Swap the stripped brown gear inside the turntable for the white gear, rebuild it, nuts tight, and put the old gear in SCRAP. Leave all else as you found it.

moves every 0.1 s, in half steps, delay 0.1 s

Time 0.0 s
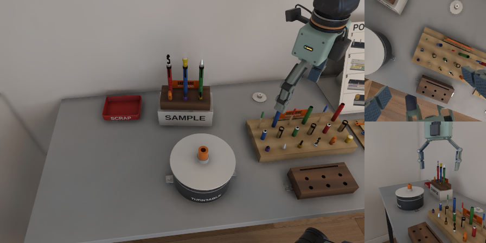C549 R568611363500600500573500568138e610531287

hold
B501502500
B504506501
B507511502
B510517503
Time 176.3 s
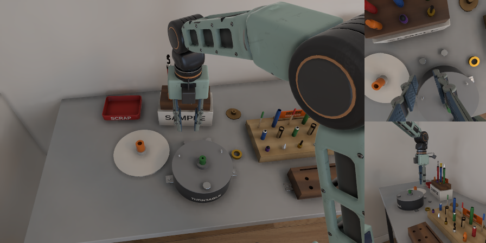C549 R502644371500600499600500507036e538541297

R498572512503408500500
R500566500502422501500
R498548499502444501500
R498524499502472501500
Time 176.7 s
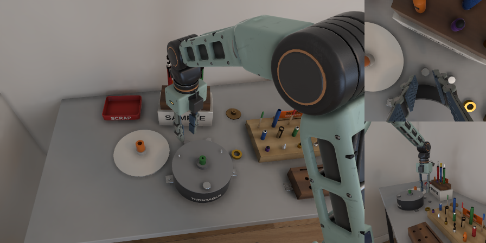C549 R501658374500600499576500564036e537546306

hold
hold
R501500498500500500500
hold
R500502500
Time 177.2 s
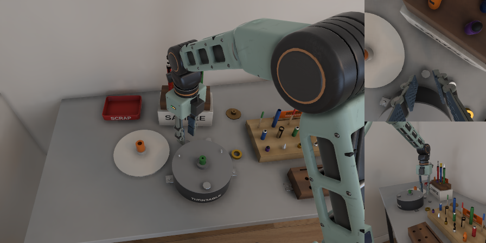C549 R501660374500600500571500570036e538546307

R500516500
R500532500
R501536498
R502532501
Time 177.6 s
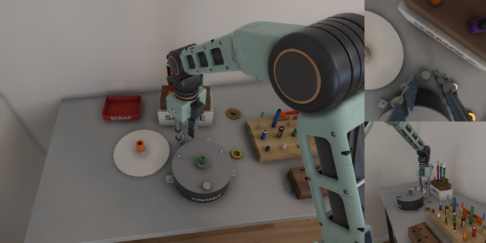C549 R501663374500600500571500570036e537547308

R502518501
hold
hold
R500500500500500500475
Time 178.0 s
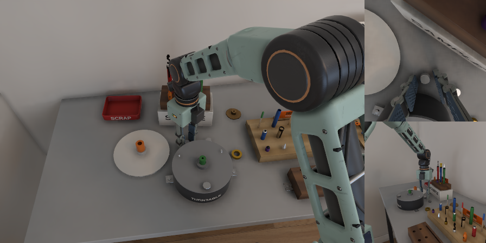C549 R502668374500600500571500570036e536549310

hold
hold
hold
hold
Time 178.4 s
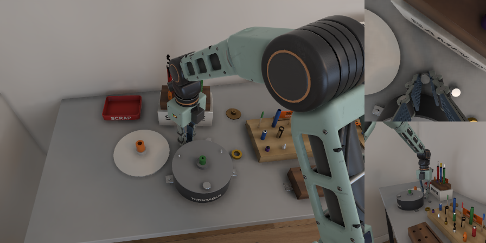C549 R502668374500600500571500570019e536549310

hold
hold
hold
R500478500500482500500
R500454500500462500500
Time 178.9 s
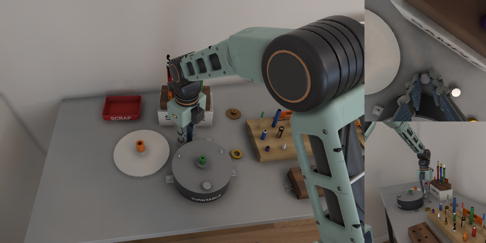C549 R502668374500600500571500570019e536549310

R500428500502444501500
R501416498500428500500
R511418491500416500500
R524430481500410500500
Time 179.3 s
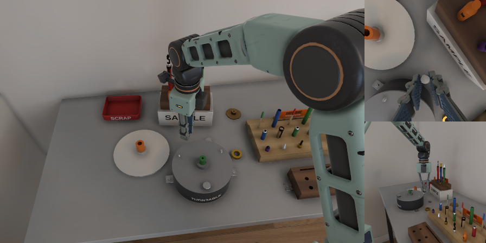C549 R502651373500600500530500596019e544543304

R540450468500406500500
R550470459498408499500
R558482455500408497500
R561484452501406498500
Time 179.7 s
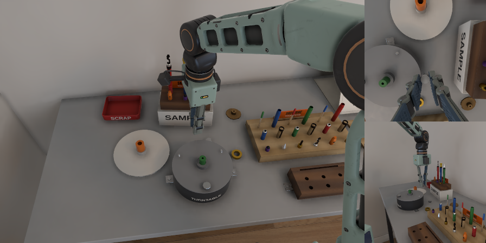C549 R510642367499600500469500595019e551538298

R557486454500412500500
R553490458498416499500
R537502471498430499500
R523512482498446499500
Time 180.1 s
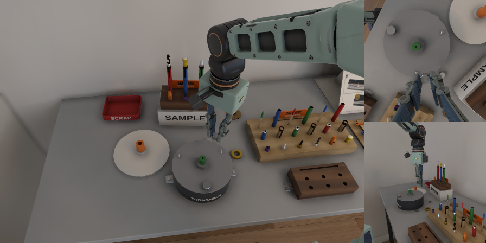C549 R522639357499600500417499555019e558533285

R509510492498470499500
hold
hold
hold
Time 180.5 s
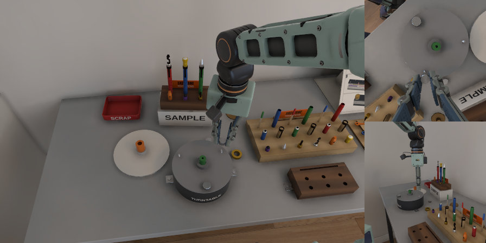C549 R525641355500600499405500532019e559532284

R502520501
R503538500
R503542500
R501534498
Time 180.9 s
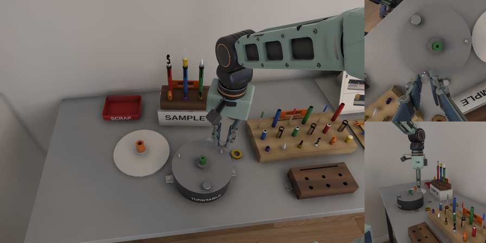C549 R525645355500600499405500532019e558533286

R500524500
R500518500
hold
hold
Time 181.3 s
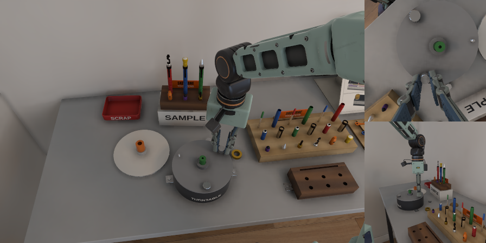C549 R526651355500600499405500532019e558534289

R500502497500550500500
R501502498500600500500
R501502498500616500500
R500502500500620500500
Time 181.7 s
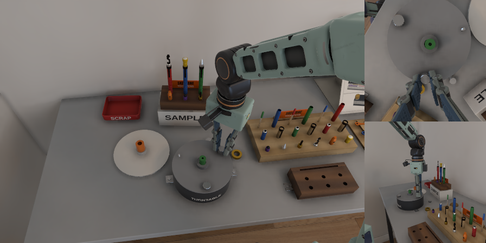C549 R526651355500600500423500563019e557534288

R500502500500618500500
R501502498500620500500
R501502498499618502500
R501502498499618502500
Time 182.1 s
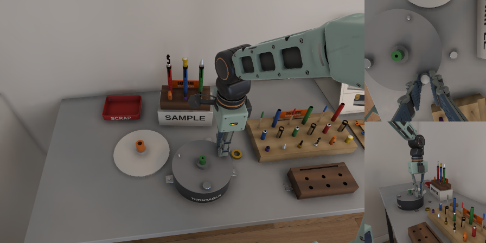C549 R525651355500600500501500600019e555534287

R501502498500618500500
R501502498498620499500
R501504498497620500500
R501504498499618502500
